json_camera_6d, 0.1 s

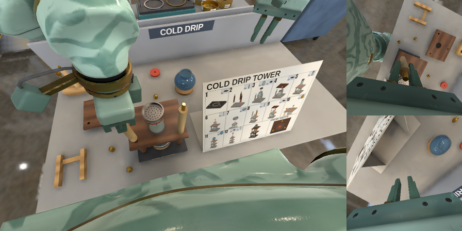R 280 -255 440, 0 46 89, -93 -33 16, 19. L -117 15 297, -19 53 83, -39 -82 43, 21. Base. Camera 1294, 0 -46 -89
{"right": {"position": [0.280, -0.255, 0.440], "rotation": [-0.366, 0.826, -0.428, -0.931, -0.328, 0.164], "gripper": 0.019}, "left": {"position": [-0.117, 0.015, 0.297], "rotation": [-0.902, 0.244, -0.356, -0.390, -0.815, 0.428], "gripper": 0.021}, "base": [0.000, 0.000, 0.000]}

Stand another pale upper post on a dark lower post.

{"right": {"position": [0.280, -0.255, 0.440], "rotation": [-0.366, 0.826, -0.428, -0.931, -0.328, 0.164], "gripper": 0.019}, "left": {"position": [-0.117, 0.016, 0.301], "rotation": [-0.902, 0.246, -0.354, -0.389, -0.818, 0.423], "gripper": 0.000}, "base": [0.000, 0.000, 0.000]}
